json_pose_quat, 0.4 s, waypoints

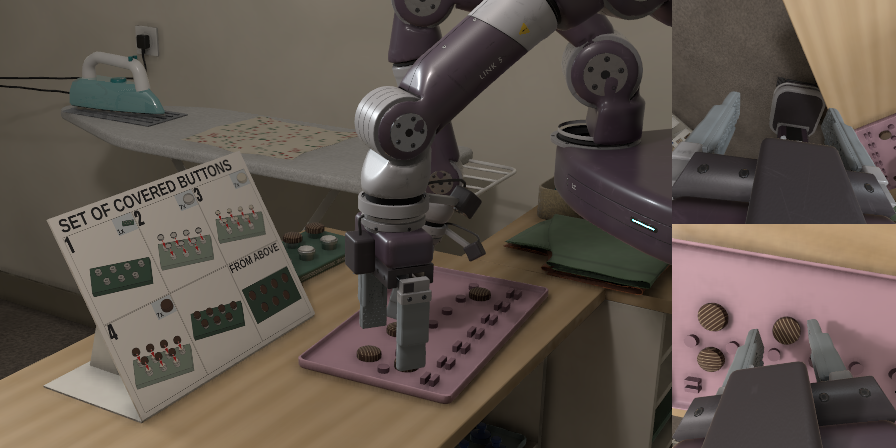R 317 -316 836, 25 -13 -96, -47 -88 0, 51. L 535 191 1039, 0 0 -100, 0 -100 0, 94. Base. Camera 910 1104 1503, -31 -89 -33, -95 33 0
{"right": {"position": [0.317, -0.316, 0.836], "rotation": [0.032, 0.960, -0.242, 0.137], "gripper": 0.051}, "left": {"position": [0.535, 0.191, 1.039], "rotation": [0.000, -1.000, 0.000, 0.001], "gripper": 0.094}, "base": [0.000, 0.000, 0.000]}

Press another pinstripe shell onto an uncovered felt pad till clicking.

{"right": {"position": [0.317, -0.316, 0.831], "rotation": [0.031, 0.960, -0.242, 0.137]}, "left": {"position": [0.535, 0.191, 1.040]}, "base": [0.000, 0.000, 0.001]}
